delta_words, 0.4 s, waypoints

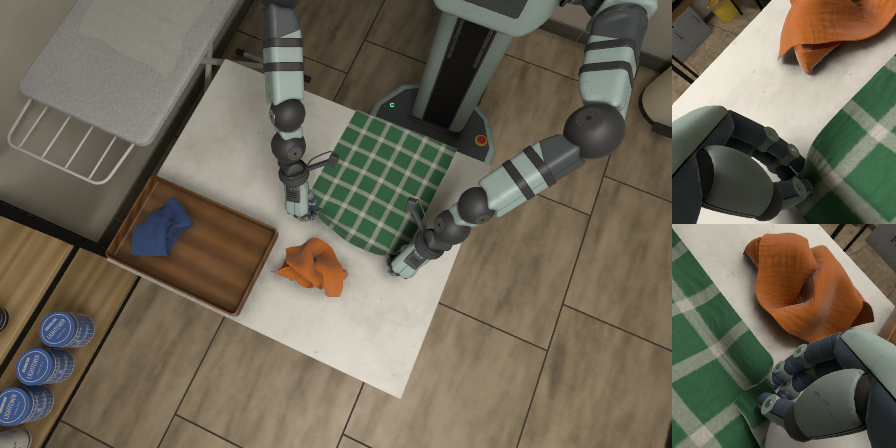R -64 1039 326, 27 96 12, -22 18 -96, 0, tips 17 37 102, 20 52 104, 6 45 105, -8 34 51. L 130 1047 205, -13 96 23, 60 -11 79, 2, tips 12 -32 104, 20 -46 105, 6 -47 105, -9 -34 51. Base. Camera 1065, -1 96 27, 100 1 0

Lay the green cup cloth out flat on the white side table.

R right 1 away 5 tipaway 0 open 21t496485502i500503501m499511501r500499505 L right 3 away 3 open 19t500509500i500489500m499492500r500501504 B500500500
